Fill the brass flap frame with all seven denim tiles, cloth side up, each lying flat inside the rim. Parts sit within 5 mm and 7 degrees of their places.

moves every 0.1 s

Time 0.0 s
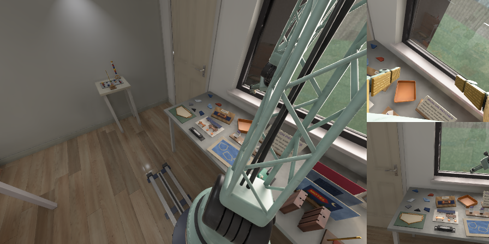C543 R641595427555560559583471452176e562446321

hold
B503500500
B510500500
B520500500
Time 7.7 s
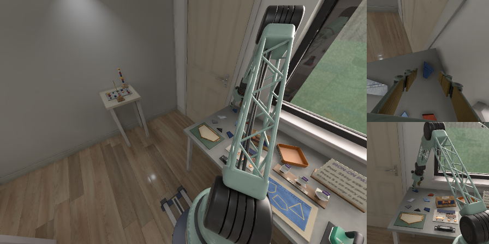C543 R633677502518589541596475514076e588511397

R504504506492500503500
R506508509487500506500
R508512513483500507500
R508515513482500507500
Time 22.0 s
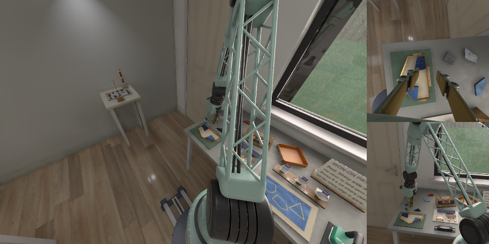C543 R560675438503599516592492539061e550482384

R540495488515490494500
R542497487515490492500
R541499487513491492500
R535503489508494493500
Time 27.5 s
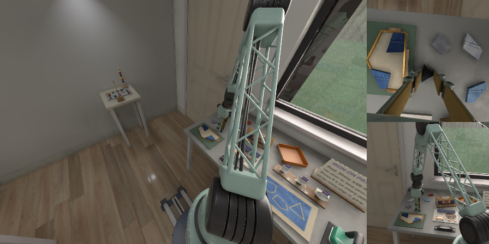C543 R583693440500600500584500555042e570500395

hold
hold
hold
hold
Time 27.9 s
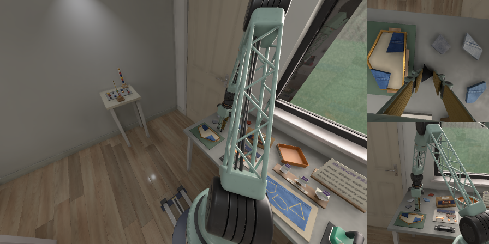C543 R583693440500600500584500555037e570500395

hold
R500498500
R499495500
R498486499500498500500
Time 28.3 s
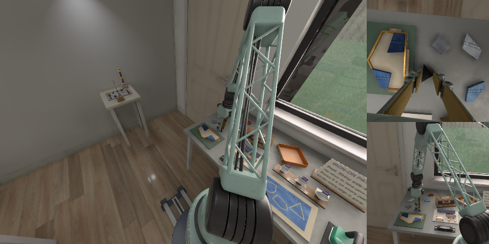C543 R583691440500600500584500555037e570499395

R495478499500495500500
R487475498500487500500
R477478498500479500500
R467487496499469500500
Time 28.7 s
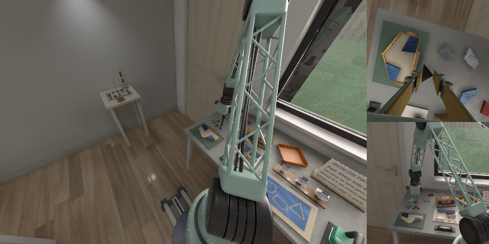C543 R576682439500600501569499572037e565491390

R461494495499463500500
R458500495499461500500
R460501495500463501500
R469503495500470501500
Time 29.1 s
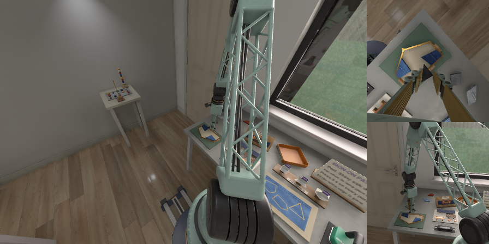C543 R560681437501600501522499598037e553489390

R479506497500479501500
R488509499499488501500
R494511499499495501500
R498508500
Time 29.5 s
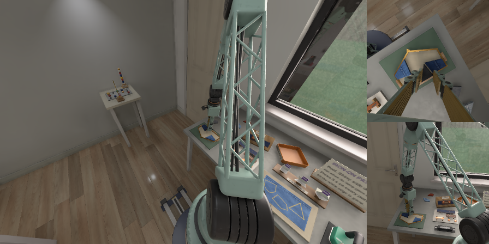C543 R555685436501600500506500600037e549491392

R500504500
hold
hold
hold
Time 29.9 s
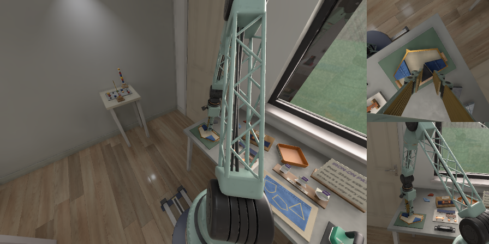C543 R555686436500600500506500600037e549492393

R500501500
R500503500
R500504500
R500504500500500500506
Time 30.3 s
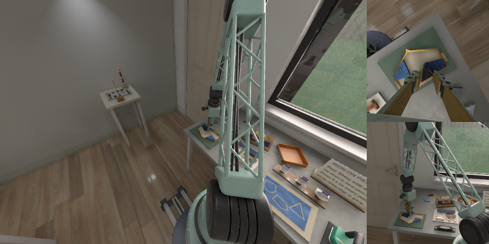C543 R555687436500600500506500600037e549492393

R500503500
hold
hold
hold
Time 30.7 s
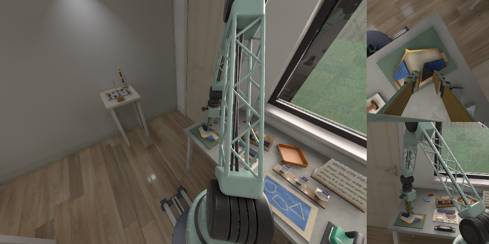C543 R555687436500600500506500600038e549493394

hold
hold
hold
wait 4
R500498500
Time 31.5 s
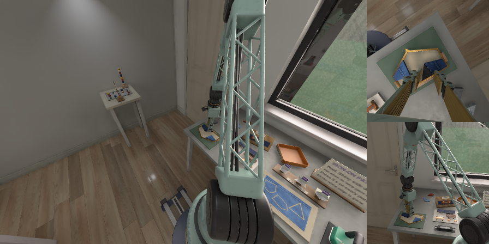C543 R555687436500600500506500600044e549493394

R500494500
R501484501501498500500
R503474503503494500535
R506471506508486499500
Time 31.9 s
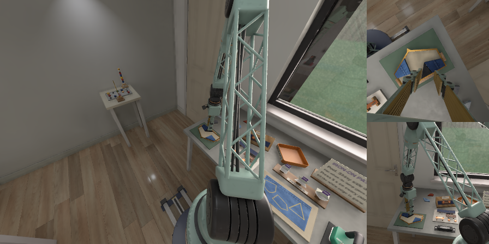C543 R556681437500600502503498600044e549488390

R508475510513478497500
R512485514518469493500
R515493517520463489500
R513498516516466488500
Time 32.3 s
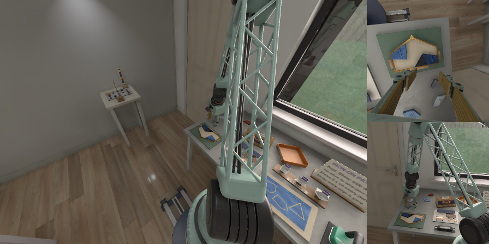C543 R560674441503598521468481593079e551481382

R511499513510472489500
R510499511507477489500
R510501511505478489500
R511500513503473487500
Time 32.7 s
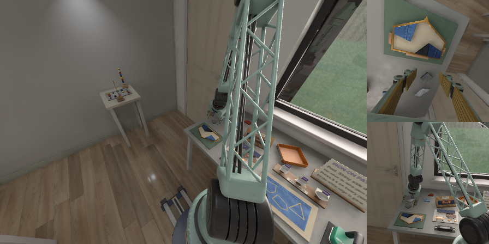C543 R564674447506592538428478566079e553482383

R514500516500467484500
R516500517498463483500
R515501517497463483500
R513502514498468485500
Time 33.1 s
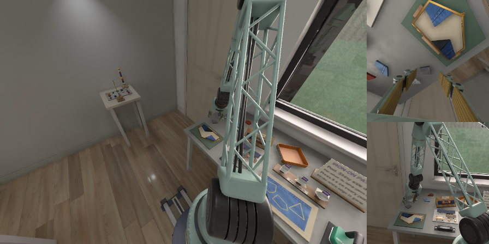C543 R570674454507591540403498522079e557484385

R510503512498476488500
R506505507499485492500
R503507504500493496500
R501506501
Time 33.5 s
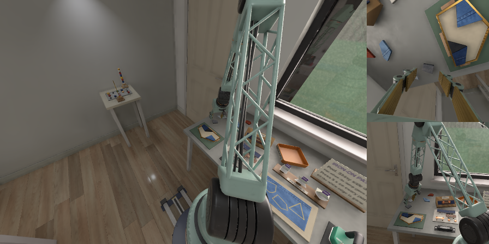C543 R573676457508591540401510497079e559487387

R500504500
R499501499500500500500
hold
hold
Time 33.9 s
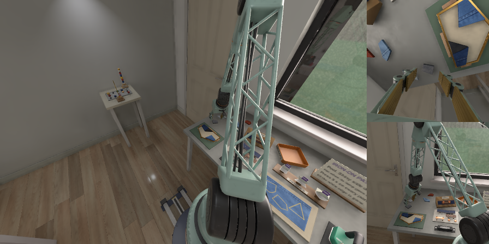C543 R573677457508591540401511496079e559488387

R500500500500500500492
R501501502498500500500
R502504505493500502500
R503507509487500503500
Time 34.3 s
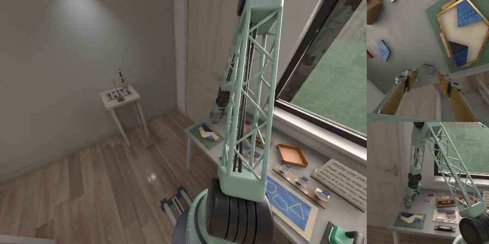C543 R574678459507594534400509496070e559488388

R504512513481500504500
R503516515479500504500
R503521515480500504500
R503523511484500503500
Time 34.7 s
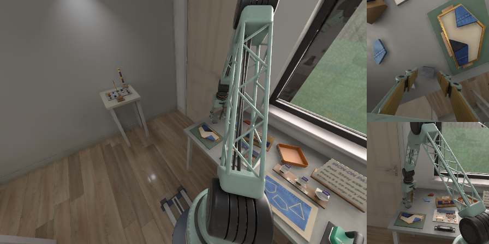C543 R575685464502600506400502494070e561498396

R502523507490500502500
R501521503496500501500
R500515501
R500510499
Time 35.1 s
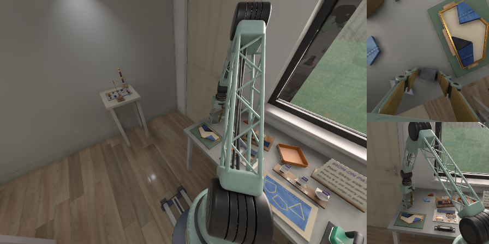C543 R576693465500600499400500494070e562509404

R500504500
R500502500501500500483
hold
hold
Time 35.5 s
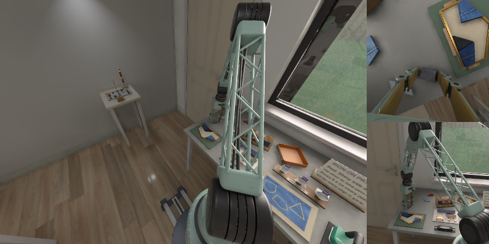C543 R576693466500600500400500494067e562509404

hold
hold
R500501500500500500497
hold
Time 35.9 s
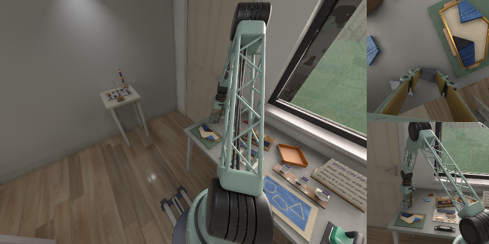C543 R576693466500600500400500494054e562509404

hold
R500501500500500500496
R500501500500500500509
hold
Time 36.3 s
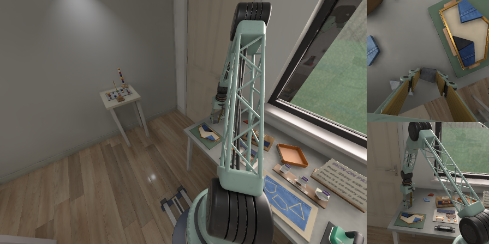C543 R576693466500600500400500494054e562509404

hold
hold
hold
R500500500
R500497499
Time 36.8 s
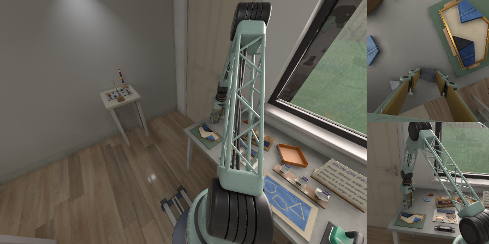C543 R576693466500600500400500494054e562509404

R499487498500499500500
R499477496500495500500
R498473491500488500500
R497477484499480500500
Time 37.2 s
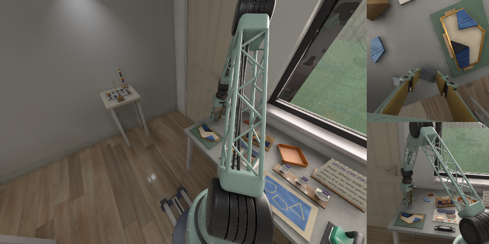C543 R575686464500600501401500486054e561502399

R496485477499471500500
R495494472499464500500
R494499468499459500500
R494500466499458500500
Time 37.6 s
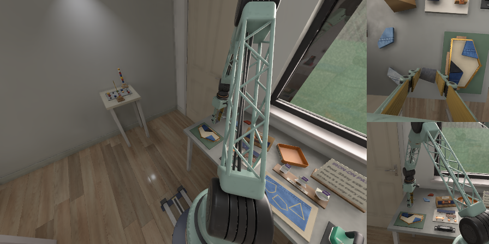C543 R573682453500600501419501441054e560495394

R494499466499458500500
R494501466498457500500
R493500467498457500500
R493500467498457500500
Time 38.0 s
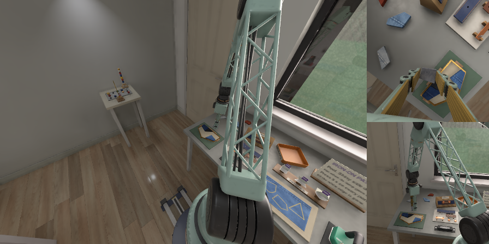C543 R571682439500600501469501405054e560490389

R494500467499457500500
R494500467499458500500
R494500468498460500500
R495501471498463500500
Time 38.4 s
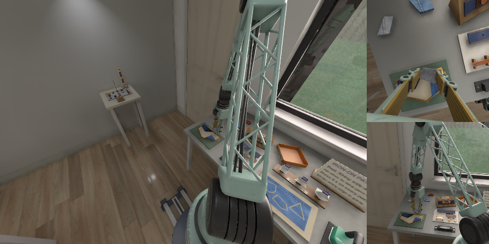C543 R568682425500600501529501404054e559486386

R496504478498471500500
R497507484499480500500
R498510491499489500500
R499510496499495500500
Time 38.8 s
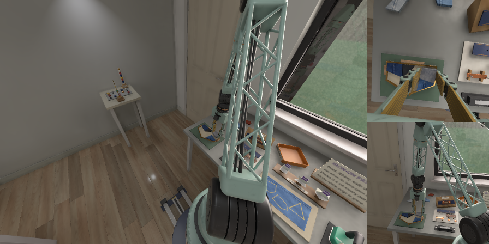C543 R567684418500600500557500418054e559486386

R500507499
R500504500
hold
hold
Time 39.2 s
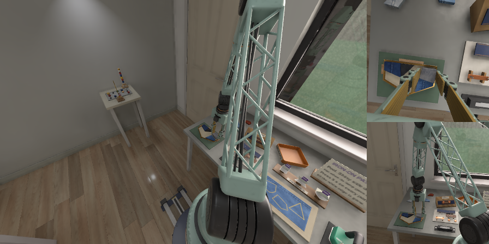C543 R567686417500600500558500419054e560488387

hold
R500502502
R500504502
R500507502
R500507501500499500510
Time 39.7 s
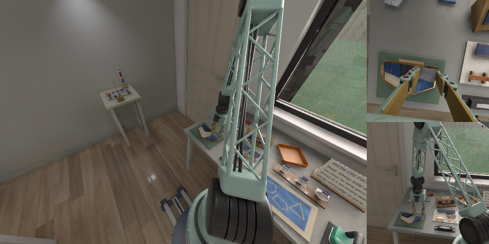C543 R567688418500600499558499419054e560489389

R500505500500499500506
hold
hold
hold
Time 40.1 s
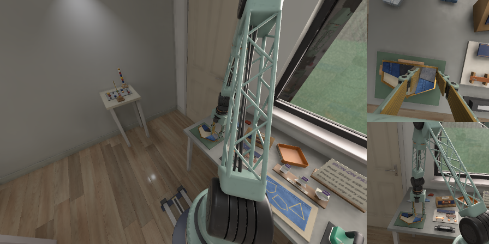C543 R567689418500600499559499419060e560490390

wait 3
R500498500
R501494501501501500500
R503484502501502500500
R508473503502504500509
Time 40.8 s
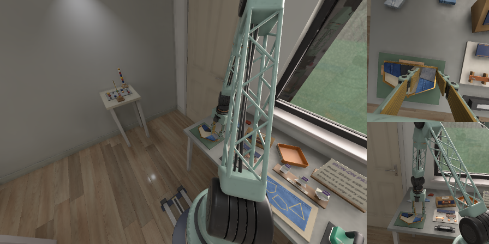C543 R567686418500600500558500418060e560488387

R518461509507509499500
R530456514511516498500
R544457520513522498500
R553464525513527499500
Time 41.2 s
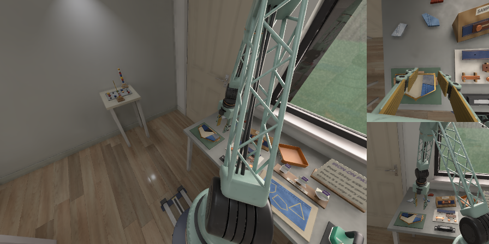C543 R576671422503599511544509411069e564475373

R558477527511530500500
R560489528509531502500
R562498529508531502500
R563500528508530502500
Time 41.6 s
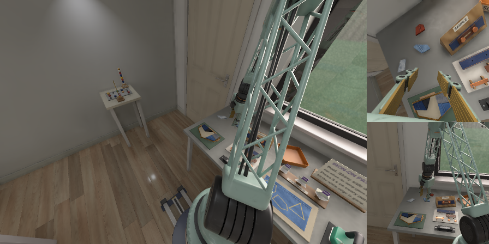C543 R602663435509597523498523403069e574475368

R562500527508530502500
R563501527509531503500
R563502527510530503500
R561502527510530503500
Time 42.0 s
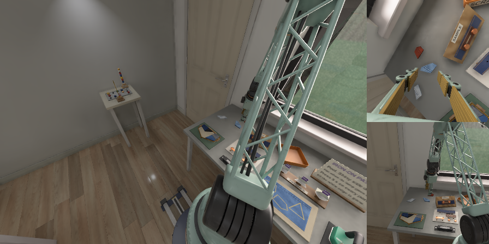C543 R627663447514595528456532416069e587481370

R558508524508527503500
R551515522506524504500
R538523515504518503500
R525528510503512501500
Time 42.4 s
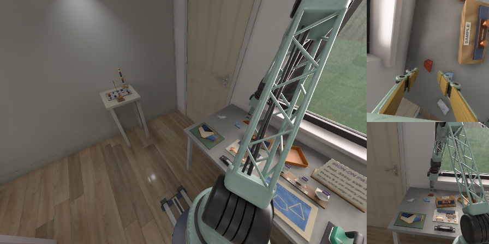C543 R647668456517594530429532438069e597490374

R513527504502506499500
R505523501
R501514499
R500506500501500499500
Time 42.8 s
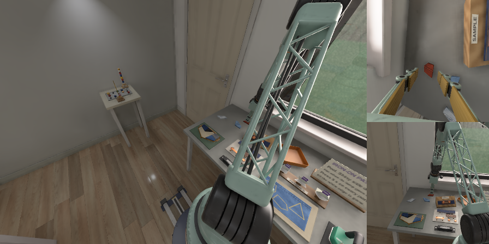C543 R650677457519594530425533442069e601497379

hold
hold
hold
hold
R500501500500500501492
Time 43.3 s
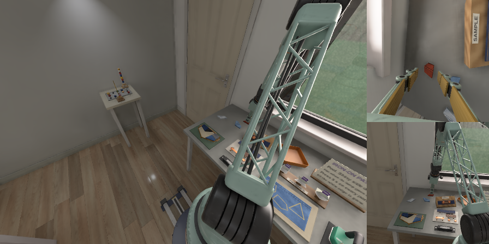C543 R650677457519593530426534442069e601497379

R501502501498500501500
R503504503494500503500
R505507506490500506500
R509513509486501509500
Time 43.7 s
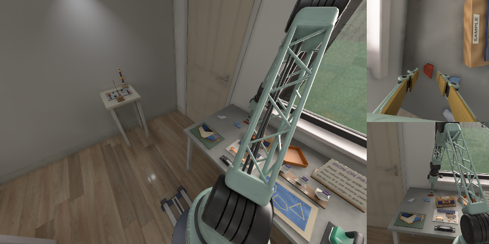C543 R651678458515596523424526440061e603500381

R510517510483500511500
R508522509484500510500
R506524506488500507500
R503523504494500504500
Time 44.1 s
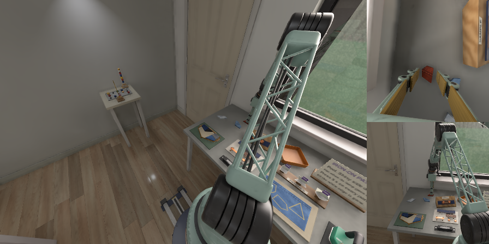C543 R654686462501600501422502437061e609518390

R502521502
R500515500
R500509500
R500504500
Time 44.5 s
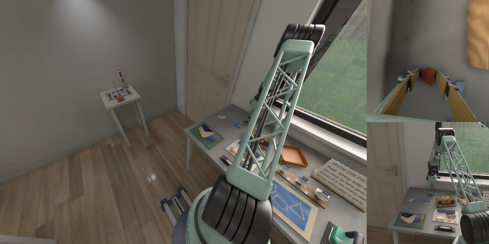C543 R655693462499600500422499437061e611524393

R500502500500500499484
hold
R500501500500500500500
hold
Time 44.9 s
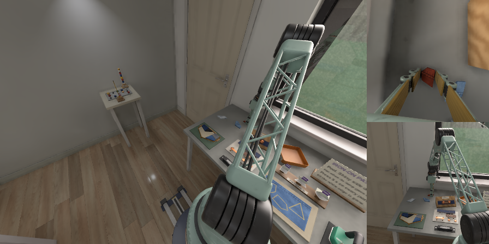C543 R655693462500600500422500437046e611524393

hold
hold
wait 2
R500501500500500500504
hold
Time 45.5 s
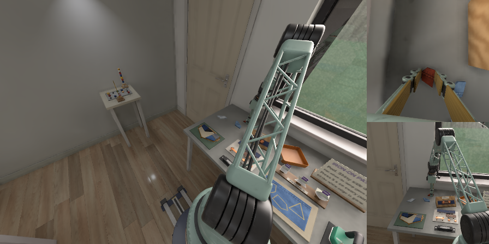C543 R655693462500600500422500437045e611523393

hold
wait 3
R499501500500500500493
hold
hold
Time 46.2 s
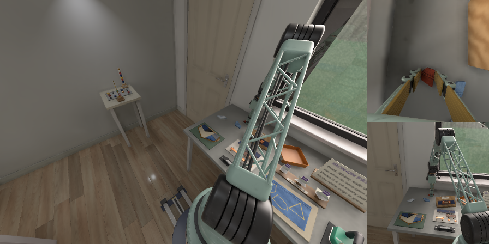C543 R655693462500600500422500437045e611523393

R500501500
hold
hold
R500501500500500500504
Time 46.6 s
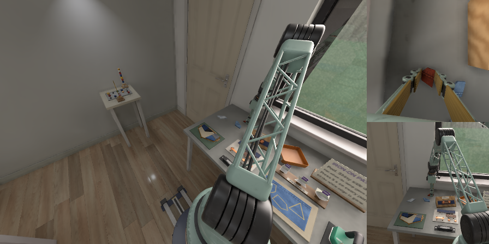C543 R655693462500600500422500437044e611523393

hold
hold
hold
hold
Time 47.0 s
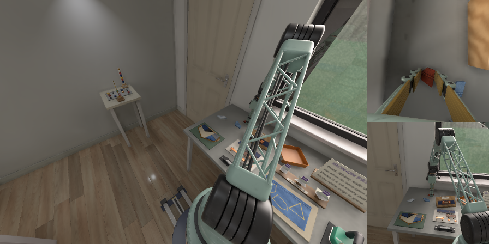C543 R655693462500600500422500437048e611523393

hold
R501501500500500500495
hold
hold
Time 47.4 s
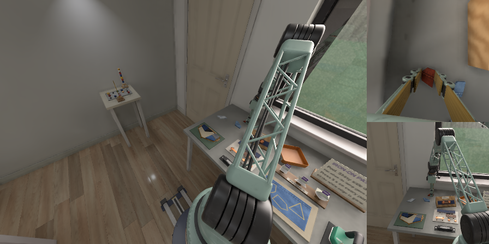C543 R655693462500600500422500437044e611523393

hold
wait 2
R500499500
R500496500
R497487499500502500500
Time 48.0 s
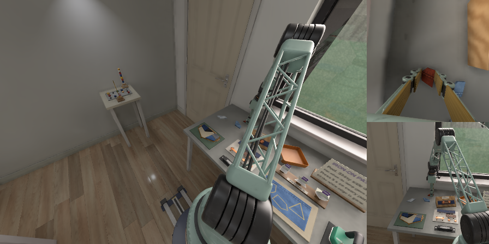C543 R655693462500600500422500437044e611523393

R493477498500506500500
R482473494500513500500
R471476490500521500500
R459486485499529500500
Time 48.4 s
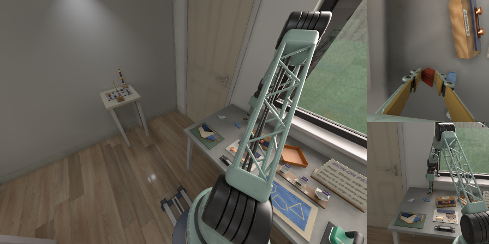C543 R648684460500600501412501452044e606513390

R452493482499535500500
R448499481499537501500
R448500481499537501500
R449500481499536502500
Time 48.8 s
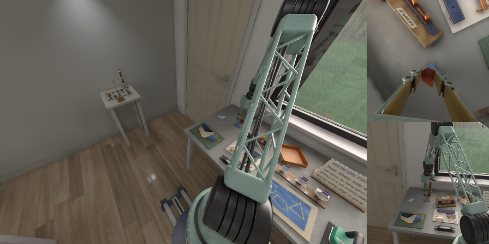C543 R627682452501600501400501502044e594503388

R450500481499536502500
R450500481499536502500
R449500482499537502500
R449500482499537502500
